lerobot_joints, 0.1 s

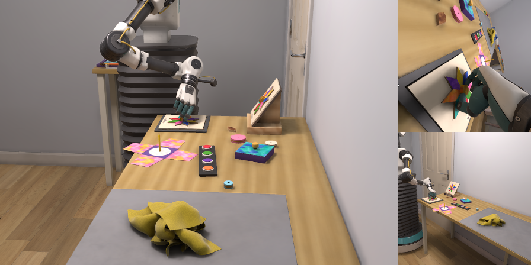R joints -46 44 124 -2 -99 97, 112 -472 12, -38 -8 -92, 22 -98 0, 11, tips 17 28 106, 18 64 108, 7 44 70, -10 40 62, -21 39 56. Torso joints 388. Base. Camera 256 -2175 568, -4 94 -33, 100 4 -1
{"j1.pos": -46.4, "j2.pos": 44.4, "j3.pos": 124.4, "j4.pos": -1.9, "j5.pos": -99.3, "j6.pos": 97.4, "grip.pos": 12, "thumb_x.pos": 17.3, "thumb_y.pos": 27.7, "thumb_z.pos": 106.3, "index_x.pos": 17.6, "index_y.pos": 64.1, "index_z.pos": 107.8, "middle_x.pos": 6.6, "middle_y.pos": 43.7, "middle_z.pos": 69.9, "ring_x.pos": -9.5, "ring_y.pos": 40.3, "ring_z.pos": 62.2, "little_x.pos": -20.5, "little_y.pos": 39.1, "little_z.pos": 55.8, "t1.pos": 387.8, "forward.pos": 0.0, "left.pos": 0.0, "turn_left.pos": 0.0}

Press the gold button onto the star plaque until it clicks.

{"j1.pos": -46.8, "j2.pos": 45.2, "j3.pos": 124.8, "j4.pos": -1.4, "j5.pos": -99.4, "j6.pos": 98.0, "grip.pos": 8, "thumb_x.pos": 17.1, "thumb_y.pos": 29.5, "thumb_z.pos": 105.1, "index_x.pos": 17.7, "index_y.pos": 61.0, "index_z.pos": 106.6, "middle_x.pos": 6.6, "middle_y.pos": 43.7, "middle_z.pos": 66.9, "ring_x.pos": -9.5, "ring_y.pos": 40.3, "ring_z.pos": 59.2, "little_x.pos": -20.5, "little_y.pos": 40.1, "little_z.pos": 53.8, "t1.pos": 387.8, "forward.pos": -0.2, "left.pos": 0.0, "turn_left.pos": 0.0}
